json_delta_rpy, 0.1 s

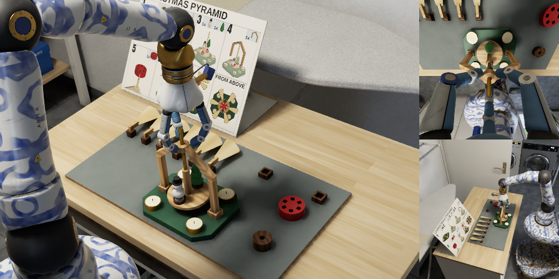R 436 -35 199, -4 2 -100, -66 -75 1, 31, tips 0 -21 146, 18 11 145, -24 14 147. Base. Camera -375 -594 959, 67 41 -61, 47 -88 -8

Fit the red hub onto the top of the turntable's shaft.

{"arm": {"position": {"x": -0.7, "y": -0.7, "z": 10.1}, "grip": 0.44, "thumb": {"thumb_x": 0.0, "thumb_y": -5.2, "thumb_z": 0.0}, "index": {"index_x": 5.1, "index_y": 3.1, "index_z": 0.0}, "middle": {"middle_x": -4.8, "middle_y": 2.5, "middle_z": -0.2}}}
